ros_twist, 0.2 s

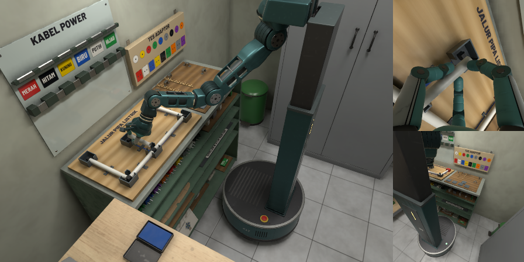R 519 473 930, 58 0 -81, 41 -86 29, 25, tips 0 -18 152, 23 13 152, -16 9 149. Base. Camera -241 1107 1823, 40 -61 -68, -86 -50 -6

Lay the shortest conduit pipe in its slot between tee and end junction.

twist: {linear: {x: -0.001, y: 0.004, z: -0.003}, angular: {x: 0.01, y: 0.02, z: 0.09}}
gripper: {position: 0.010}
thumb: {thumb_x: 0.000, thumb_y: 0.000, thumb_z: 0.000}
index: {index_x: 0.000, index_y: 0.000, index_z: 0.000}
middle: {middle_x: 0.000, middle_y: 0.000, middle_z: 0.000}
cmd_vel: {linear: {x: 0.000, y: 0.000}, angular: {z: 0.00}}
